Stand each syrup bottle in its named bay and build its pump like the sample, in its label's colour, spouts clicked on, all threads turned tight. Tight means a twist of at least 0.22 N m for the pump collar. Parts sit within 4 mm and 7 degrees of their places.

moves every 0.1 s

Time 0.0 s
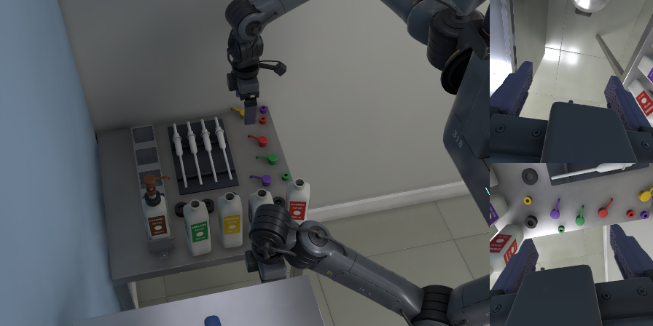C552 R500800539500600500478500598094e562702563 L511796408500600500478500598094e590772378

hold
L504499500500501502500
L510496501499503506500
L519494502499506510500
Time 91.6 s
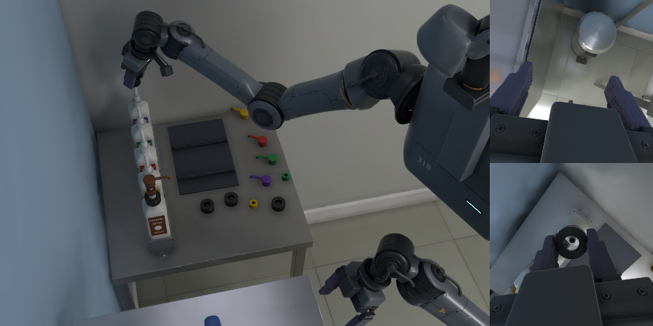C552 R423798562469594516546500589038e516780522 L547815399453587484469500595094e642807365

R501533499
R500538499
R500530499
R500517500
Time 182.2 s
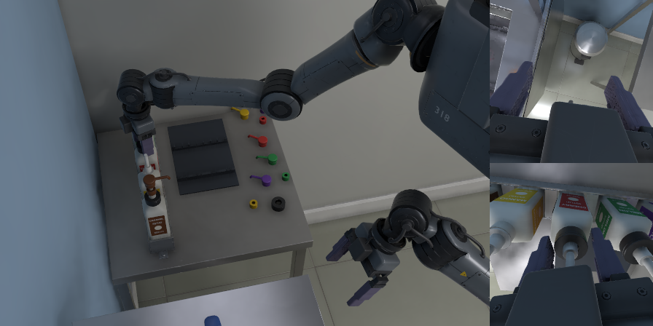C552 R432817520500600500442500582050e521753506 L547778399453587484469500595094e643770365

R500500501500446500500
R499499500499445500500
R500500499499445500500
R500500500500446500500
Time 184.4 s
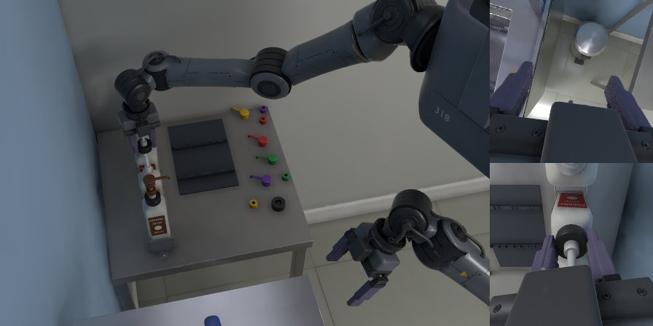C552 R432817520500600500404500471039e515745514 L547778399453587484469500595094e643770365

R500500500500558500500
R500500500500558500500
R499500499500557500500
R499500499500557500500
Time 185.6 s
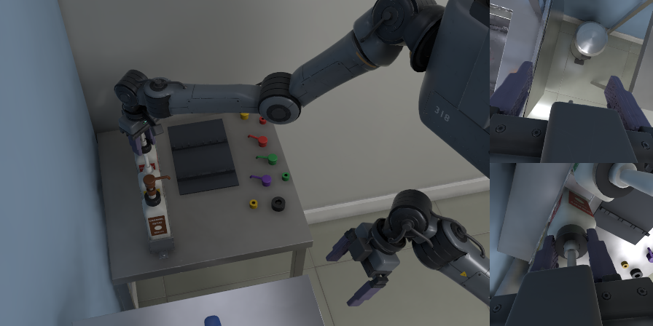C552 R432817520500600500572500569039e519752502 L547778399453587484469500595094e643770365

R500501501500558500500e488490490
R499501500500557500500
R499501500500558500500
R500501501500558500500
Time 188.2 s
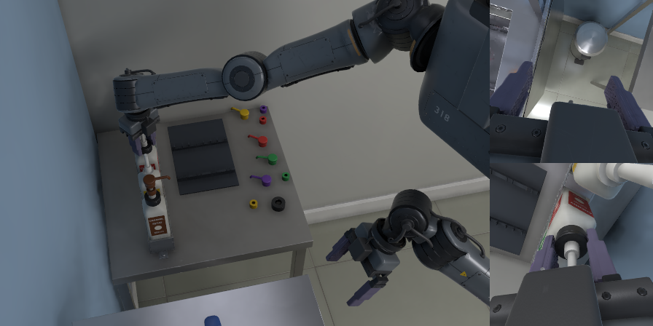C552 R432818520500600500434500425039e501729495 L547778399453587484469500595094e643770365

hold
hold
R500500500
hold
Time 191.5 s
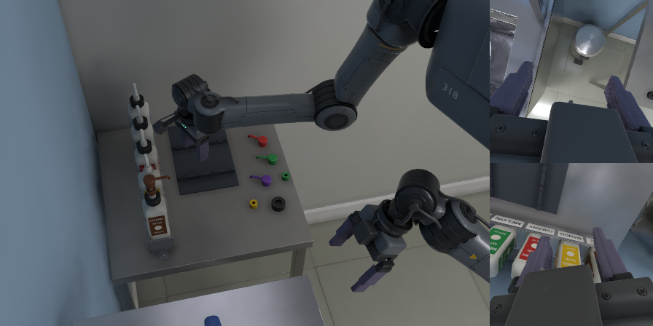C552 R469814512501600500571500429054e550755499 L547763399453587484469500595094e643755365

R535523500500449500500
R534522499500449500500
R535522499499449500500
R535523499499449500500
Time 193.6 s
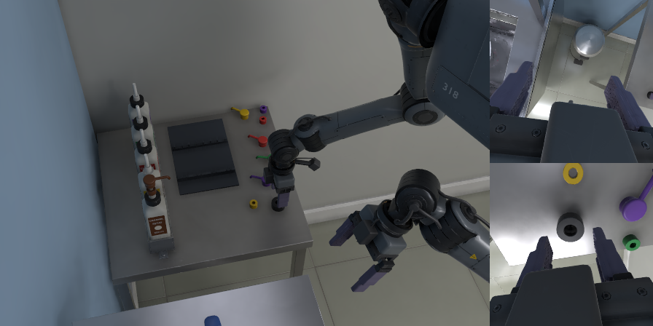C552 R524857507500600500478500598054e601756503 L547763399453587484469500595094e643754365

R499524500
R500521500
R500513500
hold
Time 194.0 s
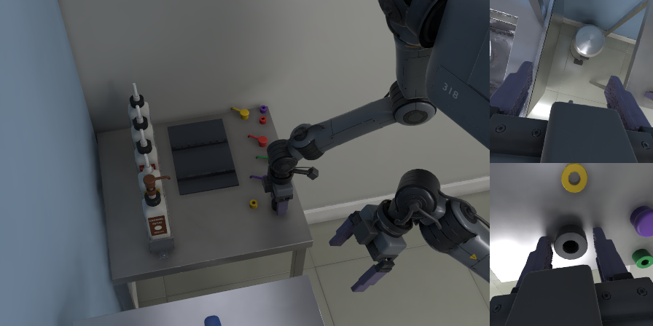C552 R523866507500600500478500598054e596757504 L547763399453587484469500595094e643754365

hold
R500499500500500500460
R500500500500500500460
R500500500500500500460
hold
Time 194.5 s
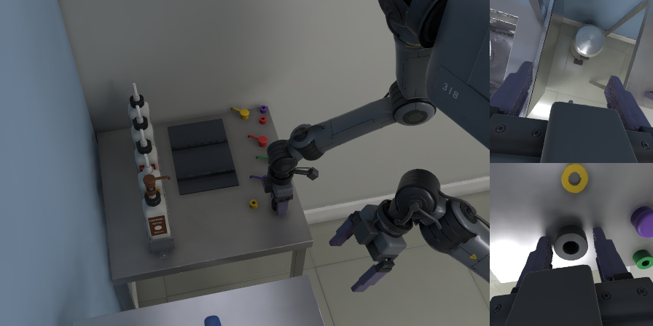C552 R523866507500600500478500598047e596757504 L547763399453587484469500595094e643754365

hold
R500500500500500500460
hold
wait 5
R499495500
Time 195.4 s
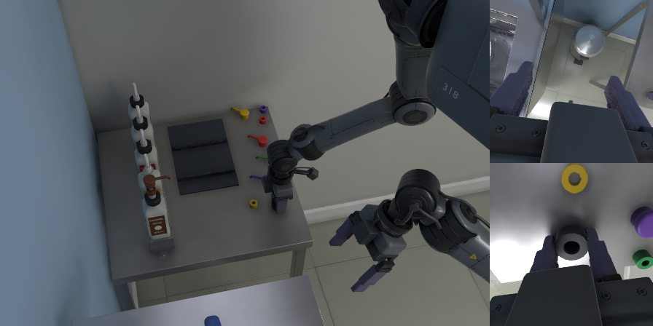C552 R523865507500600500478500598039e596757504 L547763399453587484469500595094e643754365

R496488499
R486478498500499500500
R475469498500496500500
R463462497500484500500
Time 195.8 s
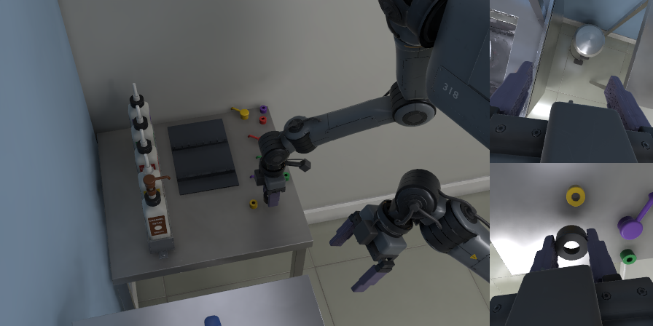C552 R516854506500600500472500596039e596757504 L547763399453587484469500595094e643754365

R455458496500471500500
R450456496500461500500
R450457495499457500500
R450458494500455499500
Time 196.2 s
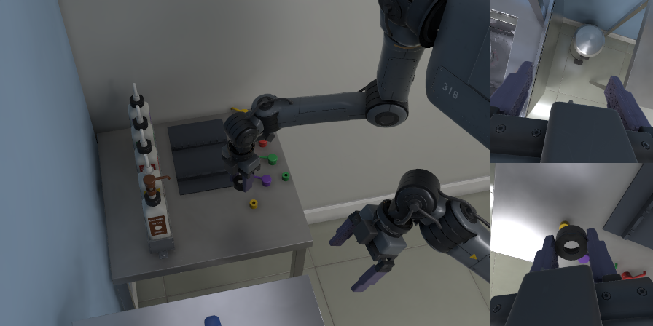C552 R494835504500600500423500564039e581759505 L547763399453587484469500595094e643754365

R450458494500455499500
R450457495500455500500
R450457494500455500500
R450458494500455500500
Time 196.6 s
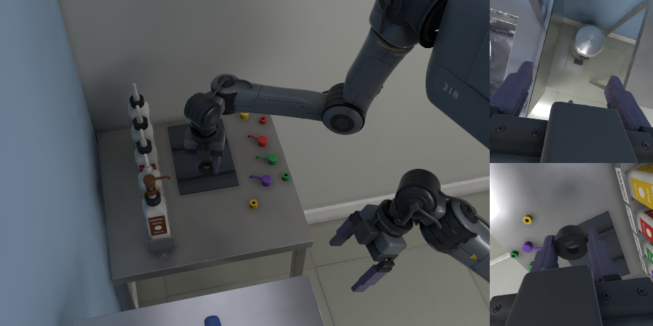C552 R472816502500600500400500499039e556757498 L547763399453587484469500595094e643754365

R450458494500455500500e444482483
R451459494500456500500e450479488
R452462493500460500500e451475496
R453468494501470500500
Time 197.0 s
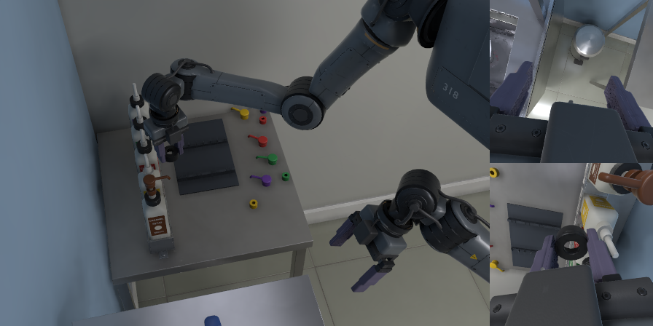C552 R450799499500600500420500440039e533747493 L547763399453587484469500595094e643754365

R456477496500482500500
R467491498500492501500
R479502499500498501500
R492505499 L501500500
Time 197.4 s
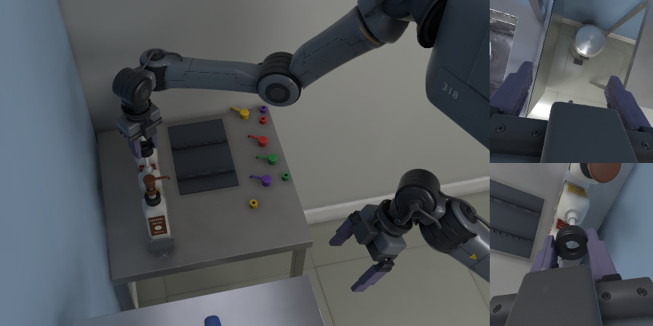C552 R437795499500600501427501432039e519737501 L547763399453587484469500595094e643754365

R498502500
hold
R500501500
hold
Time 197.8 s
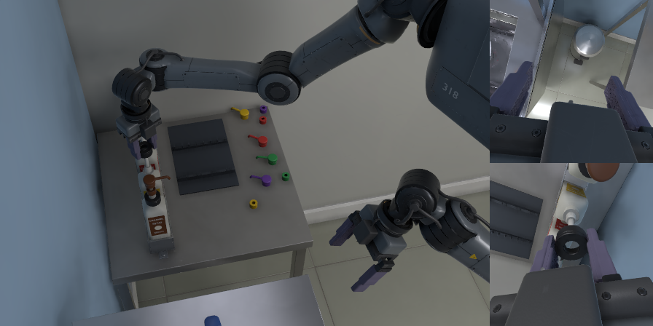C552 R437796499500600500427500432039e519736501 L547763399453587484469500595094e643754365

R500502500
R500509500
R500519500
R500530499
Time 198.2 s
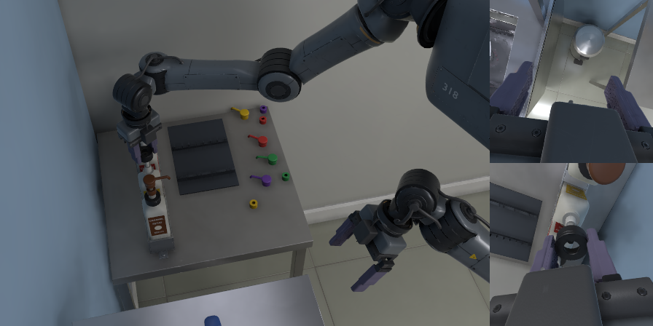C552 R437802499500600500427500432039e519736504 L547763399453587484469500595094e643754365

R500537499
R500530500
R500517501
R500510500
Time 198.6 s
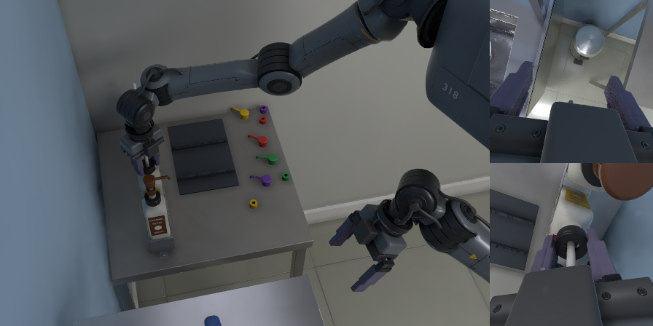C552 R437813499500600500427500432039e518735507 L547763399453587484469500595094e643754365

R500508500
R500505500
hold
hold
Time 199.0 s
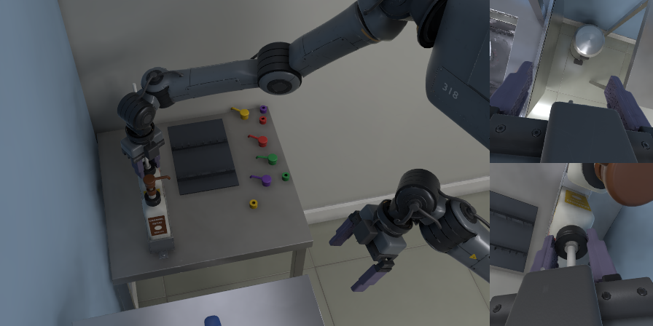C552 R437815499500600500427500432039e518735507 L547763399453587484469500595094e643754365

R500500500500523500500
R500500500500546500500
R501501499500554500500
R500501500500555500500
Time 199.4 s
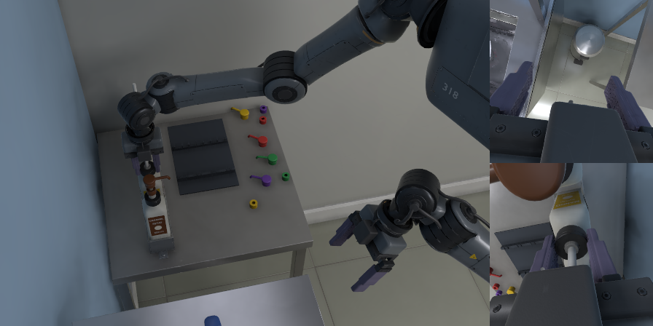C552 R437815499500600500400500491039e521739504 L547763399453587484469500595094e643754365

R499500500500555500500
R500500500500554500500
R500500500501554500500
R500500500501554500500
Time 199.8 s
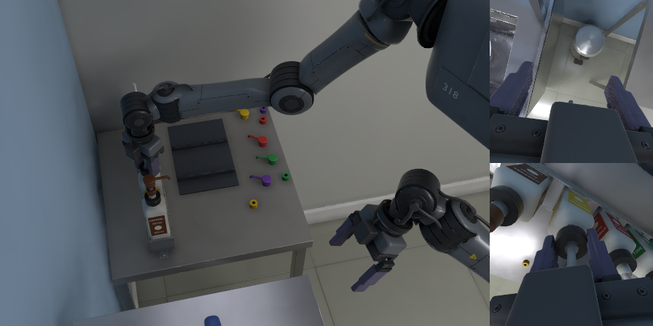C552 R437815499500600500427500568039e525742499 L547763399453587484469500595094e643754365

R500500500500554500500
R500500500500554500500
R500500500501554500500
R500500500501554500500
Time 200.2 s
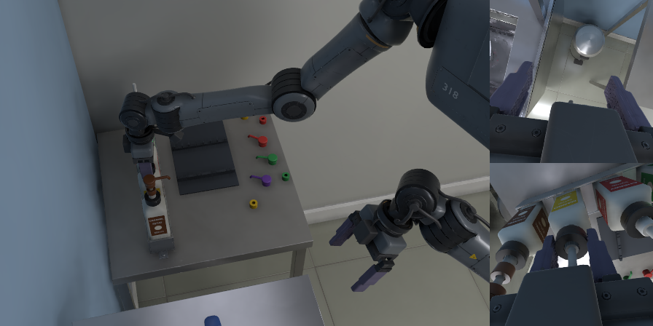C552 R437815499500600500502500600039e526743495 L547763399453587484469500595094e643754365

R500500500500554500500
R500500500500555500500
R499500500500554500500
R499500500500554500500
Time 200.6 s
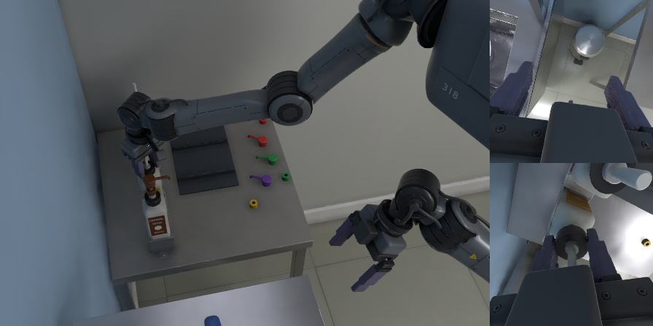C552 R437815499500600499575500566039e523741490 L547763399453587484469500595094e643754365

R500500500500554500500
R500500500501554500500e484484486
R500500500501555500500
R499499500500555500500
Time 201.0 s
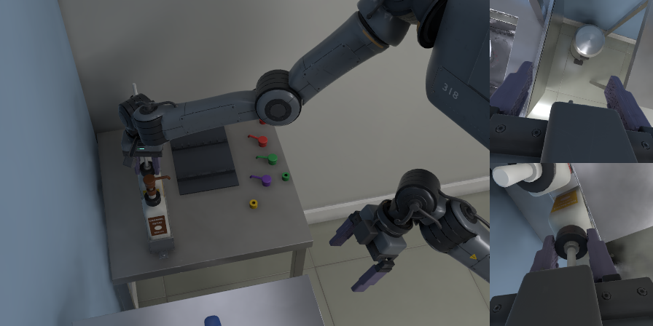C552 R437815499500600500599500487039e517734484 L547763399453587484469500595094e643754365

R499500501500554500500
R499500501500554500500
R500499501500554500500
R500499501500554500500
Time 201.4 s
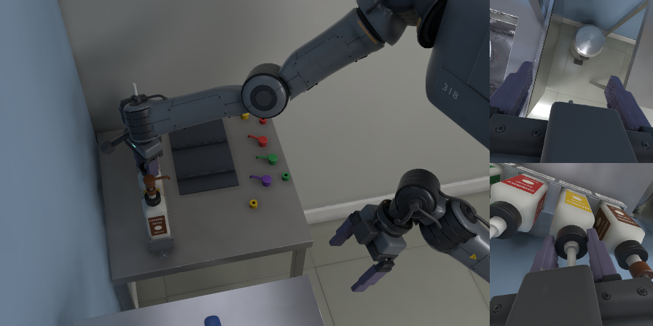C552 R437815499500600500558500418039e510727482 L547763399453587484469500595094e643754365

R500500500500555500500
R499500500501555500500
R499499500501554500500
R500499500500554500500
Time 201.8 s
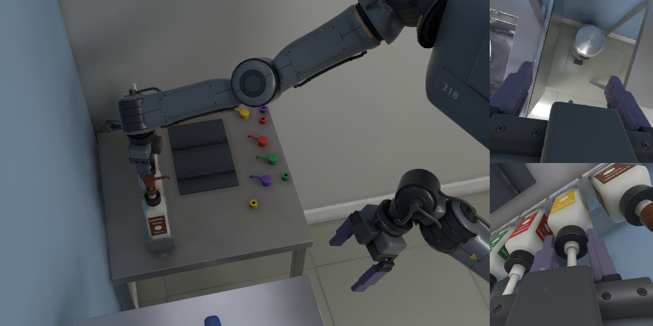C552 R437815499500600500478500402039e506721482 L547763399453587484469500595094e643754365

R500500501500554500500
R500500500500555500500
R500499500500555500500
R499500500500551500511
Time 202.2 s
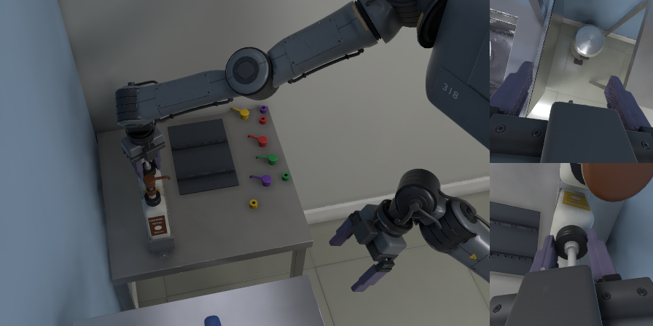C552 R437816499500600500413500451039e503717484 L547763399453587484469500595094e643754365

R499500500500531500500
R500499500500510500500
hold
hold
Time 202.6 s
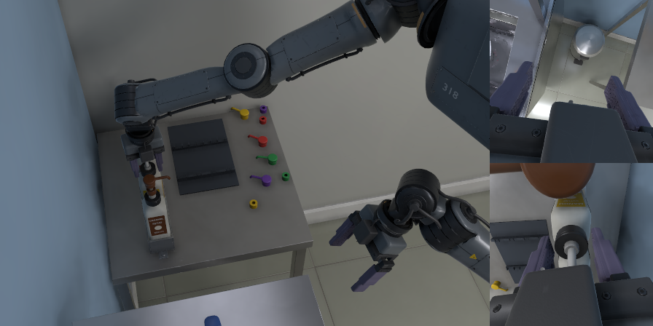C552 R437815499500600500406500467050e503716485 L547763399453587484469500595094e643754365

R500500500500500500500
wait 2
R500501501500476500500e505507496
R500501501500453500500
R501502500500445500500
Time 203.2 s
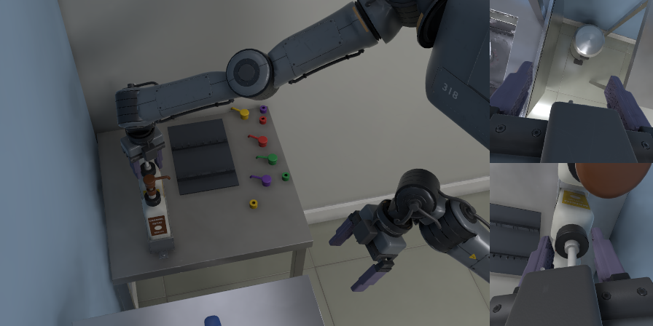C552 R437816499500600500423500437050e504718484 L547763399453587484469500595094e642755365

R499501500500445501500
R500501500500445500500
R500500500500444500500
R500500500500444500500
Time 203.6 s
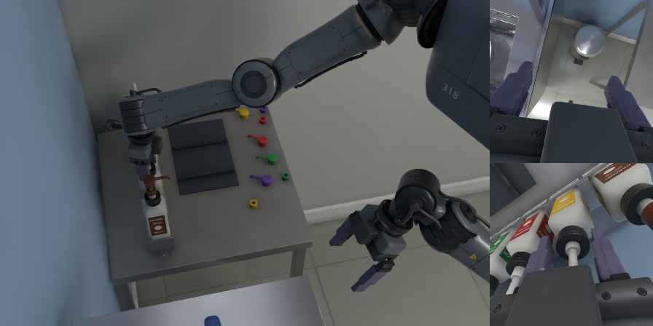C552 R437816499500600500496500400050e507722482 L547763399453587484469500595094e642755365

R500500500500444500500
R500501500500445500500
R500500500500445500500e513517502
R500500500500444500500
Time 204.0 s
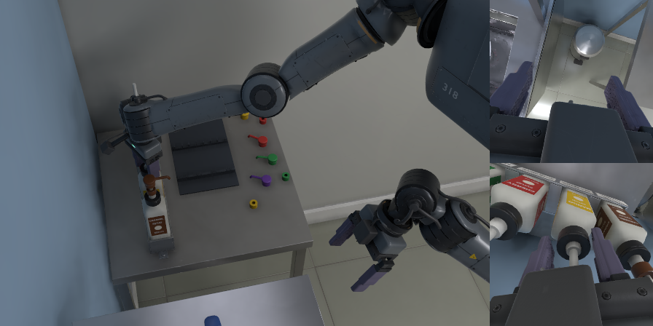C552 R437816499500600500573500431050e511728482 L547763399453587484469500595094e643754365

R501501500500444500500
R500500500500445500500
R500500500500445500500
R500500501499445500500
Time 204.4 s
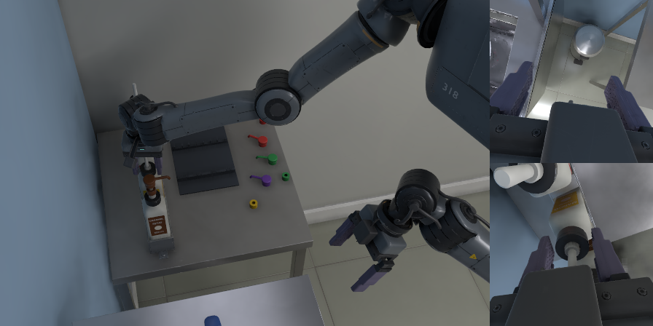C552 R437816499500600501600500510050e517735485 L547763399453587484469500595094e643754365

R500500501499445500500
R499500501500445500500
R500500500500445500500
R500500500500445500500
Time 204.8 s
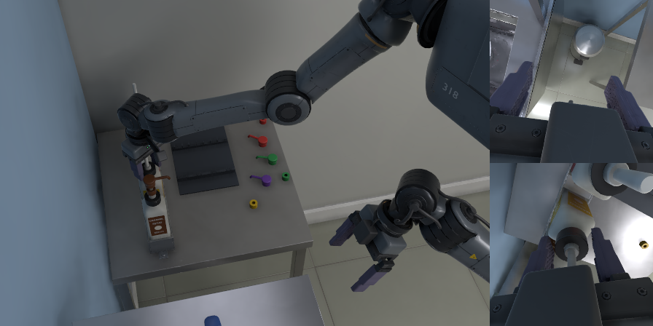C552 R437816499500600500558499581050e523740490 L547763399453587484469500595094e643754365

R500500500500445500500
R499500500499445500500
R499500500499445500500
R500500500500445500500
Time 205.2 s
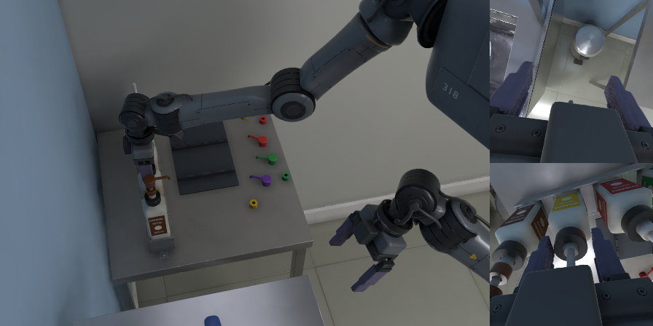C552 R437816499500600500477500597050e525742495 L547763399453587485469500595094e643754365

R500501500500445500500
R500500500499446500500
R500500500499446500500
R500500500499445500500
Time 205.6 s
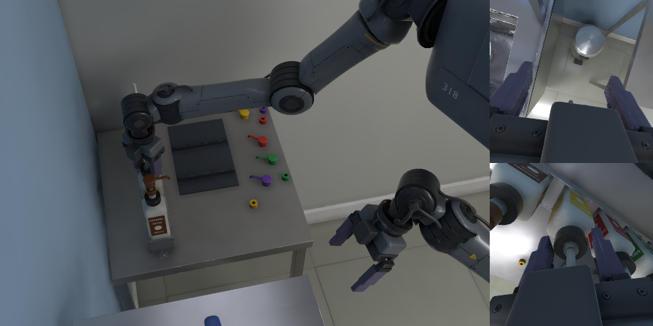C552 R437816499500600500412500548050e525742500 L547763399453587485469500595094e643754365

R500500500500444500500
R499499500500444500500
R500500499500445500500
R500500499499446500500
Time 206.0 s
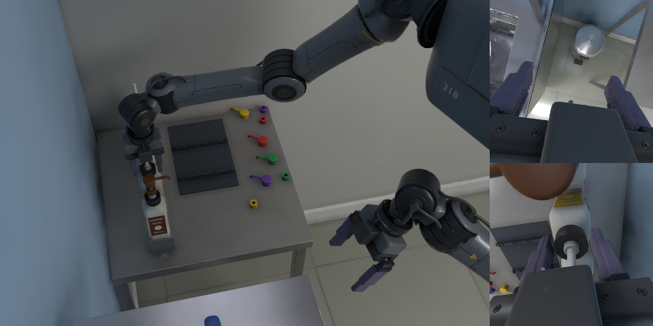C552 R437816499500600501406500465050e520737506 L547763399453587485469500595094e643754365

R500500500499445499500
R500499501500445500500e487486508
R499499500500445500500
R501501499500445500500
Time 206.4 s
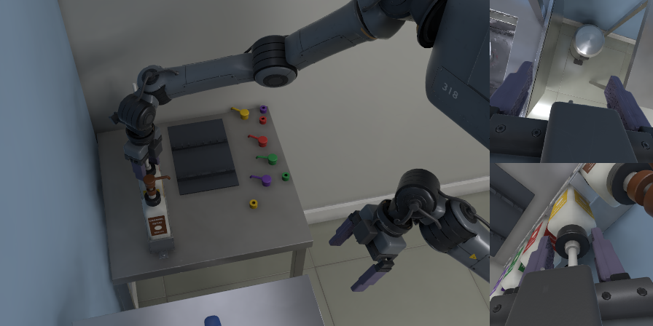C552 R437816499500600501464500407050e514731510 L547763399453587484469500595094e643754365

R499499500500445500500
R500500500500445500500e491489502
R500500500500445500500
R501500500500445499500
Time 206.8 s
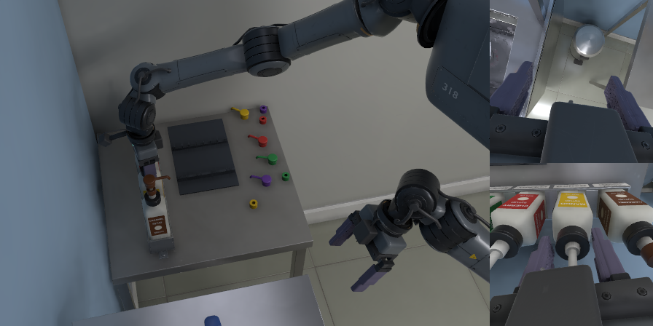C552 R437816499500600501547501412050e510725511 L547763399453587484469500595094e643754365

R500499500500449499483
R499499500499468500500
hold
R500501500500499500500
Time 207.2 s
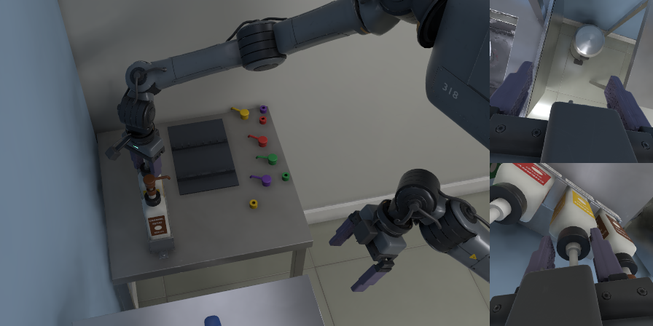C552 R437816499500600500583500444040e508722511 L547763399453587484469500595094e643754365

R500500499
R500500499500500500500
hold
R500500500500500500492
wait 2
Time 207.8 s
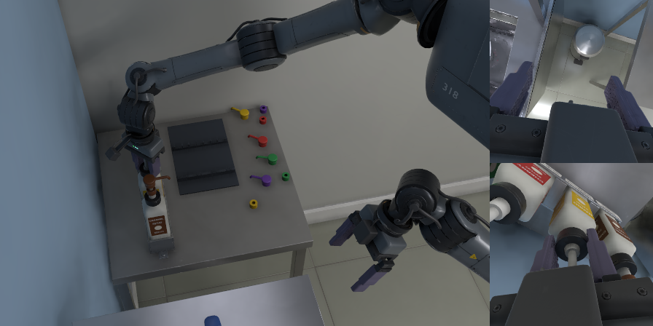C552 R437816499500600500583500444039e508722511 L547763399453587484469500595094e643754365

R500500500500525500500e505507501
R500500500500549500500
R500501500500557500500
R499500500500557500500e510512499
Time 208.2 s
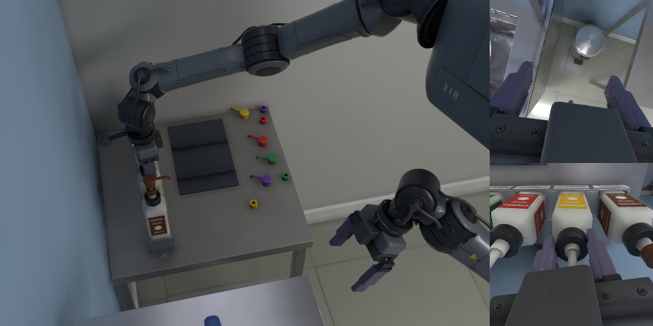C552 R437816499500600500528500404039e510725511 L547763399453587484469500595094e643755365

R499500500500558501500
R500501500500558501500
R499500500500558501500
R499500500500558501500e514516493
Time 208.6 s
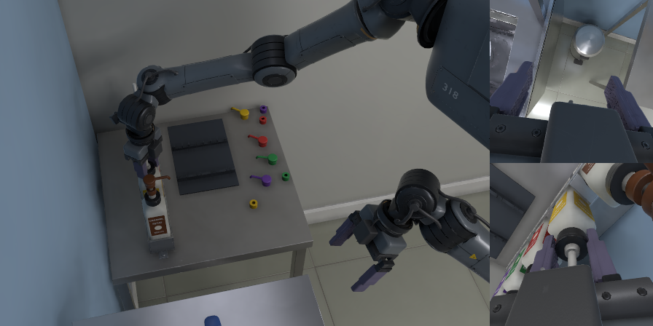C552 R437816499500600500443500418039e515731509 L547763399453587484469500595094e643755365

R499500500500558501500
R499501500500557501500
R499500500500557500500
R499500500500558501500
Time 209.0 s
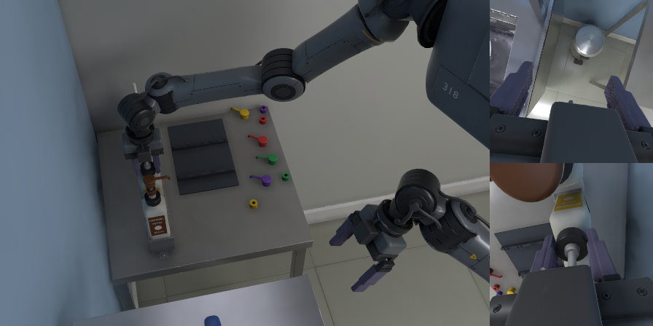C552 R437816499501600500400501492039e520737505 L547763399453587484469500595094e643754365

R500501500500557501500
R499501500500557501500
R499501500501557501500
R499501500501557501500
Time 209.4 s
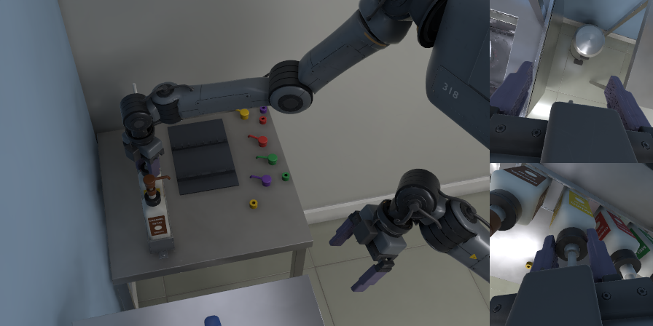C552 R437816499501600500430501572039e524741500 L547763399453587484469500595094e643754365

R499500501501558501500
R499500501501558501500
R499500501501557501500
R499500501501557501500
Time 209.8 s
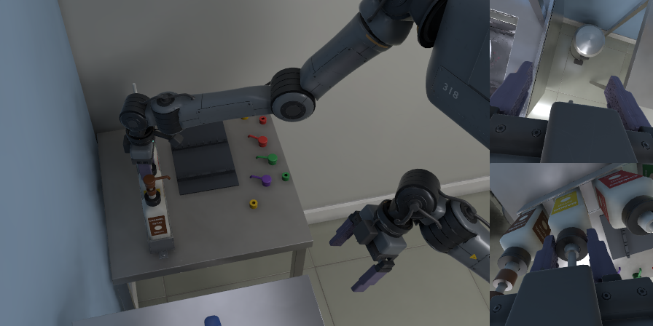C552 R437816499500600499512501599039e525742495 L547763399453587484469500595094e643754365

R499500501501558500500
R500500501501557500500
R500500500501557500500
R500500500501558500500e486487485
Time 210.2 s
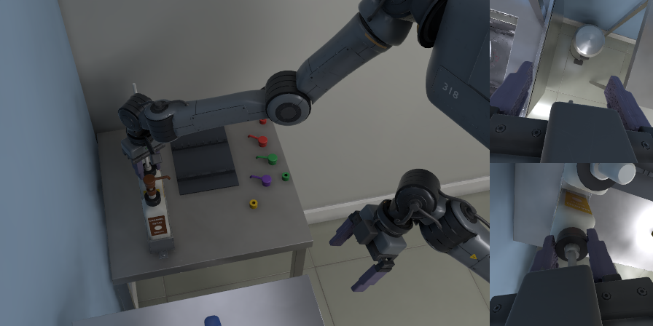C552 R437816499500600499584501554039e522740489 L547763399453587484469500595094e643754365

R500500500501557500500
R500500500501557500500
R500500501500558500500
R500500501500558500500
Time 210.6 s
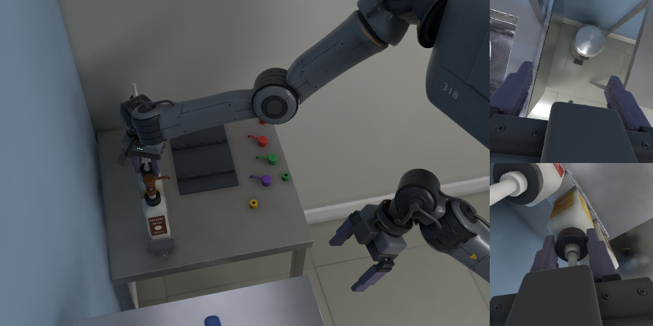C552 R437817499500600500595500469039e515732484 L547763399453587484469500595094e643754365

R500500500500557500500
R500500500500557500500
R499500500500557500500
R499500500500558500500
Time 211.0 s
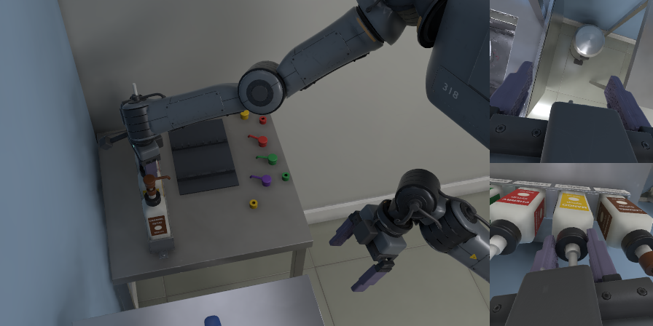C552 R437817499500600500537500407039e509725482 L547763399453587484469500595094e643754365

R499500500500558500500
R500500500500558500500e494492502
R500500500500557501500
R499500500500558501500
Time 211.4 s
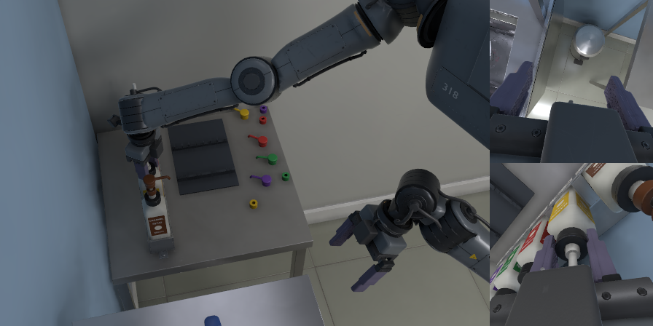C552 R437817499500600500452500413039e506720483 L547763399453587484469500595094e643754365

R499500501500558500500
R499500501500554500511
R499500501500533500500
hold
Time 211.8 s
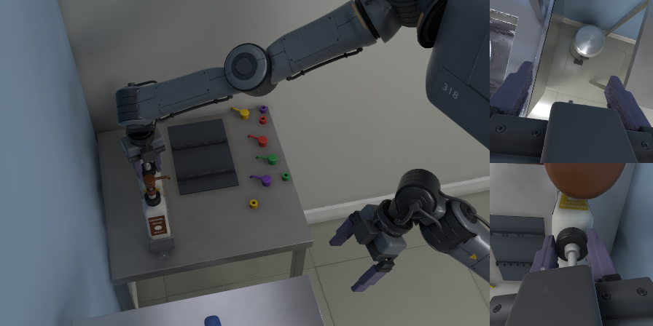C552 R437817499501600499409500458039e503716486 L547763399453587484469500595094e643754365

R499500500501502501500
hold
R501501499500499500500
hold
